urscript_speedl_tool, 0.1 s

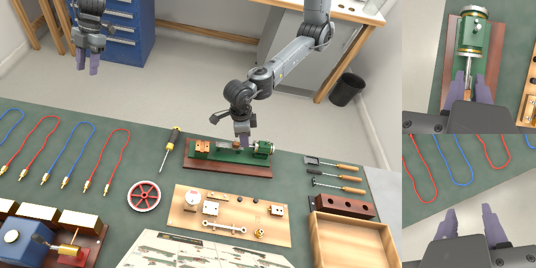R -315 567 674, -16 91 -39, -92 0 39, 40. L 243 669 497, 34 93 -11, -12 -8 -99, 17. Base. Camera 768, 10 79 60, 99 -13 0

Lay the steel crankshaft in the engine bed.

speedl(in_tool([0.000, 0.000, 0.000, 0.00, 0.00, 0.00]), a=5) # right
rq_move(147) # right
speedl(in_tool([-0.025, 0.068, -0.092, -0.02, -0.30, 1.38]), a=5) # left
rq_move(100) # left
set_base([0.000, 0.000, 0.00])
